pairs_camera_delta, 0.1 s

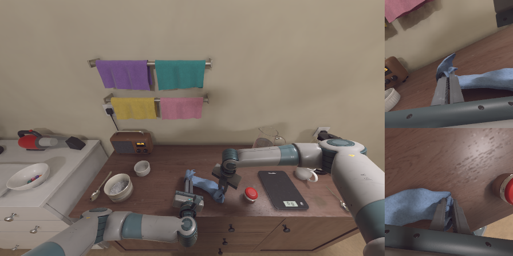R 159 342 691, -1 81 58, 79 36 -49, 15. L -19 271 698, 0 -38 92, 96 27 12, 5. Base. Head 0 35. Camera 802, 0 -82 -58

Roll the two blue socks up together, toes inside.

R: position x=+1 y=+2 z=+2 rotation rx=-0.2 ry=+0.3 rz=-0.3 grip=-1 | L: position x=+3 y=-1 z=+1 rotation rx=+0.4 ry=-4.0 rz=+10.1 grip=+1 | base forward=+0 left=+0 turn_left=+0.0 | head pan=-0.1 tilt=+0.0
